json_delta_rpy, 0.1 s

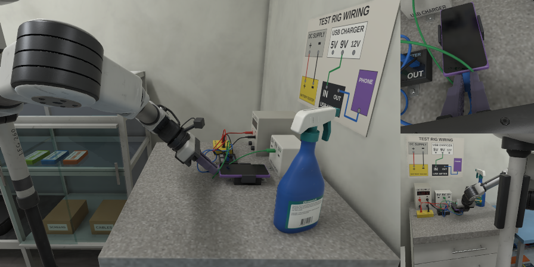R 735 159 41, 72 5 -69, 7 -100 0, 11. Base. Camera 737 -463 373, -6 94 -34, 100 6 0

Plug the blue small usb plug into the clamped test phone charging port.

{"arm": {"grip": 0.19}, "base": {"forward": -0.3, "left": -0.1, "turn_left": 0.0}}
